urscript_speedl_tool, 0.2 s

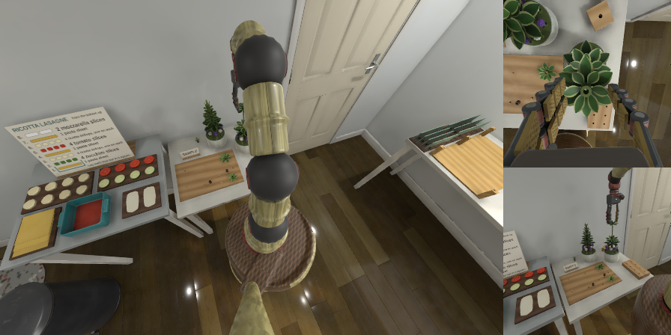R -44 599 747, -1 100 0, 91 1 41, 60. Base. Camera 960, 0 86 51, 100 0 0

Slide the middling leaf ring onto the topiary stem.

speedl(in_tool([0.000, -0.004, 0.042, 0.00, 0.00, 0.00]), a=5)
rq_move(141)
set_base([0.000, 0.000, 0.00])
